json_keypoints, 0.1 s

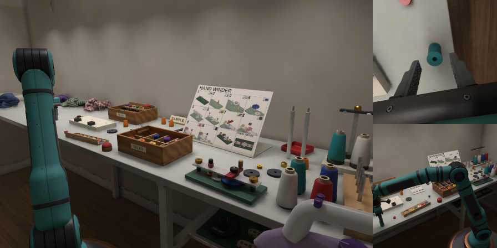R 131 772 872, 0 0 -100, -93 -36 0, 48. Base. Camera 62 -814 1220, 51 82 -26, 85 -53 -1
{"arm": {"points": [130.8, 771.3, 992.1, 162.7, 783.8, 872.2, 98.9, 759.5, 872.1]}, "base": [0.0, 0.0, 0.000]}

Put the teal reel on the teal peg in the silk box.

{"arm": {"points": [131.3, 770.9, 968.7, 163.2, 783.4, 848.7, 99.4, 759.1, 848.6]}, "base": [0.0, -0.2, 0.000]}
